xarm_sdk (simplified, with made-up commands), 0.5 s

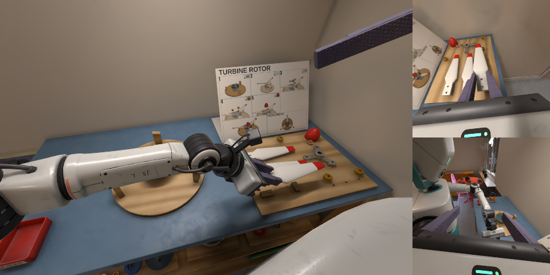R 219 -263 433, 38 84 -39, 88 -46 -12, 128. L 297 -332 103, -15 -78 -61, -98 20 -1, 29. Base. Head -28 42. Camera 144 -40 492, 66 -35 -67, -47 -88 0
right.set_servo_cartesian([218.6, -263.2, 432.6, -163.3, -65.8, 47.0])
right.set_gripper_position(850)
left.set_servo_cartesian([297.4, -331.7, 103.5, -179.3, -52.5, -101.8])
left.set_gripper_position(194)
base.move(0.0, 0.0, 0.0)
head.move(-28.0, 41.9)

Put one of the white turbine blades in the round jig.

right.set_servo_cartesian([218.7, -262.8, 432.7, -163.4, -65.8, 47.1])
left.set_servo_cartesian([370.3, -270.5, 132.0, -179.9, -53.2, -81.1])
left.set_gripper_position(2)
